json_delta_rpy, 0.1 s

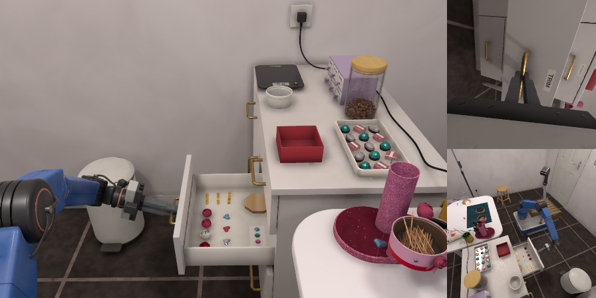R 432 820 518, 94 0 -34, 34 0 94, 10. Camera 631 -85 1362, -3 83 -55, 100 1 -3

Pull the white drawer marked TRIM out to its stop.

{"arm": {"position": {"x": -11.0, "y": 0.7, "z": 0.0}, "grip": 0.00}}
